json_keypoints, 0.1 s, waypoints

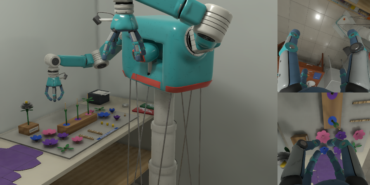R 345 -529 1013, 0 -1 -100, 41 91 -1, 26, tips 0 -20 123, 20 0 123, 0 19 123, -20 0 123. L 424 313 1393, 0 0 -100, 0 -100 0, 126, tips 0 73 123, 73 0 123, 0 -73 123, -73 0 123. Base. Camera 1010 1225 1590, -55 -78 -29, -82 57 0
{"right": {"points": [344.7, -528.3, 1132.8, 335.8, -550.2, 1012.9, 354.6, -508.6, 1012.7], "thumb": [0.0, -19.6, 123.2], "index": [19.6, 0.0, 122.6], "middle": [0.0, 19.4, 123.1], "ring": [-19.5, 0.0, 123.0]}, "left": {"points": [424.4, 313.1, 1513.2, 424.4, 240.0, 1393.3, 424.3, 386.1, 1393.2], "thumb": [0.0, 72.7, 123.1], "index": [72.8, 0.0, 123.1], "middle": [0.0, -72.8, 123.1], "ring": [-72.8, 0.0, 123.1]}, "base": [0.0, 0.0, 0.000]}

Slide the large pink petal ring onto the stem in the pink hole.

{"right": {"points": [359.7, -519.8, 1104.8, 352.1, -542.8, 985.1, 367.7, -500.7, 984.5], "thumb": [0.0, -19.7, 123.2], "index": [19.7, 0.0, 122.6], "middle": [0.0, 19.5, 123.1], "ring": [-18.7, 0.0, 122.9]}, "left": {"points": [423.5, 313.1, 1513.8, 423.4, 240.0, 1393.9, 423.4, 386.1, 1393.8]}, "base": [0.1, 0.0, 0.000]}
